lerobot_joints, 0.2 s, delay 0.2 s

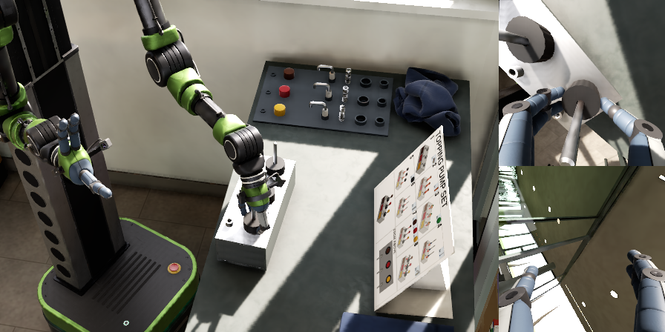R joints 21 -18 142 3 -30 -3, 491 -375 628, 68 -24 69, -65 24 72, 126, tips 0 -75 146, 12 74 147, -12 74 147. L joints -22 22 70 5 -59 171, 599 1 140, -10 6 -99, 86 -50 -12, 49, tips 0 33 145, 12 -33 147, -12 -33 146. Torso joints 791. Base. Camera 1275 -983 1551, -40 58 -71, 84 55 -3
{"right_j1.pos": 21.3, "right_j2.pos": -17.7, "right_j3.pos": 141.8, "right_j4.pos": 2.9, "right_j5.pos": -30.0, "right_j6.pos": -2.6, "right_grip.pos": 100, "right_thumb_x.pos": 0.0, "right_thumb_y.pos": -74.9, "right_thumb_z.pos": 145.6, "right_index_x.pos": 11.5, "right_index_y.pos": 73.7, "right_index_z.pos": 146.7, "right_middle_x.pos": -11.5, "right_middle_y.pos": 73.7, "right_middle_z.pos": 146.7, "left_j1.pos": -22.4, "left_j2.pos": 21.9, "left_j3.pos": 69.6, "left_j4.pos": 5.1, "left_j5.pos": -58.7, "left_j6.pos": 170.8, "left_grip.pos": 39, "left_thumb_x.pos": 0.0, "left_thumb_y.pos": 33.5, "left_thumb_z.pos": 145.2, "left_index_x.pos": 11.5, "left_index_y.pos": -33.0, "left_index_z.pos": 146.6, "left_middle_x.pos": -11.5, "left_middle_y.pos": -32.5, "left_middle_z.pos": 146.0, "t1.pos": 791.2, "forward.pos": 0.0, "left.pos": 0.0, "turn_left.pos": 0.0}

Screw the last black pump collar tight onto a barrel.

{"right_j1.pos": 21.3, "right_j2.pos": -17.7, "right_j3.pos": 141.8, "right_j4.pos": 2.9, "right_j5.pos": -30.0, "right_j6.pos": -2.6, "right_grip.pos": 100, "right_thumb_x.pos": 0.0, "right_thumb_y.pos": -74.8, "right_thumb_z.pos": 145.6, "right_index_x.pos": 11.5, "right_index_y.pos": 73.6, "right_index_z.pos": 146.8, "right_middle_x.pos": -11.5, "right_middle_y.pos": 73.6, "right_middle_z.pos": 146.8, "left_j1.pos": -19.8, "left_j2.pos": 24.7, "left_j3.pos": 65.3, "left_j4.pos": 26.7, "left_j5.pos": -70.0, "left_j6.pos": 124.2, "left_grip.pos": 25, "left_thumb_x.pos": 0.0, "left_thumb_y.pos": 17.3, "left_thumb_z.pos": 140.8, "left_index_x.pos": 11.5, "left_index_y.pos": -20.1, "left_index_z.pos": 144.1, "left_middle_x.pos": -11.5, "left_middle_y.pos": -21.7, "left_middle_z.pos": 144.1, "t1.pos": 791.1, "forward.pos": 0.0, "left.pos": 0.0, "turn_left.pos": 0.0}
